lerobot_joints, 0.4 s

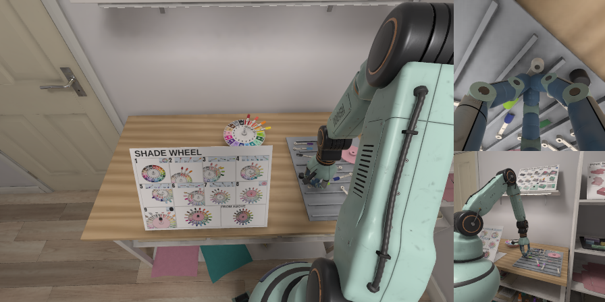R joints 35 35 123 -12 18 -15, 312 -262 45, -5 -10 -99, 99 -14 -4, 0, tips 0 -6 147, 5 5 147, -5 5 147. Torso joints 314. Base. Camera 41 185 741, 59 -20 -78, -33 -95 0
{"j1.pos": 35.0, "j2.pos": 35.0, "j3.pos": 122.6, "j4.pos": -12.4, "j5.pos": 18.1, "j6.pos": -15.1, "grip.pos": 0, "thumb_x.pos": 0.0, "thumb_y.pos": -6.0, "thumb_z.pos": 146.7, "index_x.pos": 5.3, "index_y.pos": 5.4, "index_z.pos": 146.8, "middle_x.pos": -4.6, "middle_y.pos": 5.3, "middle_z.pos": 146.8, "t1.pos": 314.3, "forward.pos": 0.0, "left.pos": 0.0, "turn_left.pos": 0.0}

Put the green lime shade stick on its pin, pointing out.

{"j1.pos": 34.0, "j2.pos": 33.0, "j3.pos": 121.8, "j4.pos": -11.0, "j5.pos": 20.9, "j6.pos": -15.3, "grip.pos": 28, "thumb_x.pos": 0.0, "thumb_y.pos": 21.7, "thumb_z.pos": 126.8, "index_x.pos": -26.2, "index_y.pos": -15.7, "index_z.pos": 116.3, "middle_x.pos": 27.5, "middle_y.pos": -15.6, "middle_z.pos": 115.3, "t1.pos": 314.3, "forward.pos": -0.1, "left.pos": -0.2, "turn_left.pos": 0.0}
